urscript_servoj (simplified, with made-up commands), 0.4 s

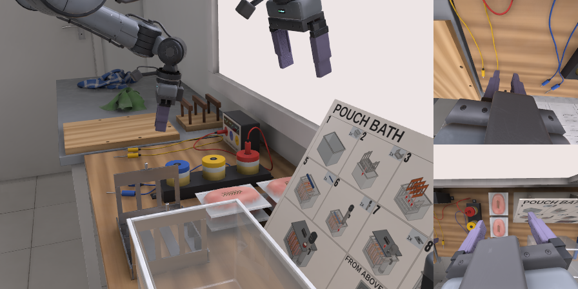R joints -32 4 -4 134 1 -86 4, 305 -235 1128, 28 0 -96, 0 -100 0, 94. L joints -23 11 -10 92 -22 -79 15, 202 235 901, -20 8 -98, -33 -94 -1, 28. Torso joints 747. Base. Camera -232 -859 1274, 46 82 -35, 87 -50 -2
right: servoj([-0.5518, 0.0725, -0.0691, 2.3311, 0.0256, -1.4961, 0.0735])
right: rq_move(0)
left: servoj([-0.4009, 0.1884, -0.1723, 1.6137, -0.3871, -1.3852, 0.2580])
left: rq_move(180)
set_torso([0.747])
set_base([0.000, 0.000, 0.0000])

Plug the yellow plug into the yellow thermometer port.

right: servoj([-0.5522, 0.0720, -0.0683, 2.3312, 0.0255, -1.4965, 0.0726])
left: servoj([-0.1882, 0.1684, -0.0774, 1.1991, -0.4352, -1.6125, 0.1522])
